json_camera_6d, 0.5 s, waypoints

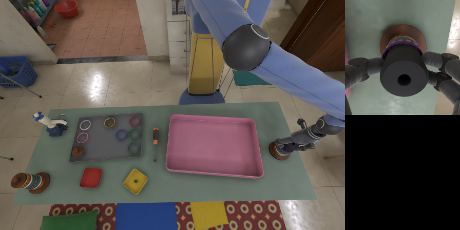R 603 162 823, 4 48 88, 100 2 -6, 52, tips 0 -38 164, 15 38 166, -15 37 166. Base. Camera 914, -4 -48 -88
{"arm": {"position": [0.603, 0.162, 0.823], "rotation": [0.047, -0.879, 0.474, 0.998, 0.021, -0.060], "gripper": 0.052, "thumb": [0.000, -0.038, 0.164], "index": [0.015, 0.038, 0.166], "middle": [-0.015, 0.037, 0.166]}, "base": [0.000, 0.000, 0.000]}

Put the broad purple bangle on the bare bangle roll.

{"arm": {"position": [0.602, 0.163, 0.826], "rotation": [0.047, -0.877, 0.477, 0.998, 0.020, -0.062], "gripper": 0.059, "thumb": [0.000, -0.043, 0.172], "index": [0.015, 0.040, 0.171], "middle": [-0.015, 0.040, 0.172]}, "base": [0.000, 0.000, 0.000]}
